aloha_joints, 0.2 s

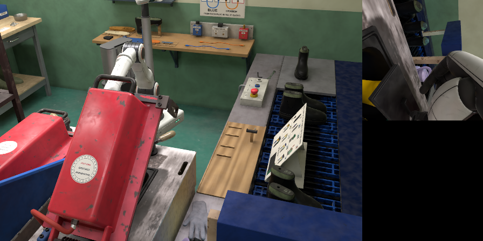R joints 63 25 79 40 50 -140, 506 -634 1028, 24 -64 -73, 94 34 1, 25, tips 21 34 176, 21 98 178, 9 62 98, -15 59 87, -31 56 79. Torso joints 400. Base. Camera 1408 -1386 1947, -53 67 -52, 79 61 -3
[1.108, 0.433, 1.381, 0.691, 0.870, -2.448, 0.18, 0.021, 0.034, 0.176, 0.021, 0.098, 0.178, 0.009, 0.062, 0.098, -0.015, 0.059, 0.087, -0.031, 0.056, 0.079, 0.400, 0.000, 0.000, 0.000]

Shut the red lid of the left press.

[1.109, 0.408, 1.386, 0.658, 0.911, -2.432, 0.21, 0.021, 0.032, 0.176, 0.021, 0.101, 0.178, 0.009, 0.063, 0.102, -0.015, 0.059, 0.090, -0.031, 0.056, 0.081, 0.400, 0.000, 0.000, 0.000]
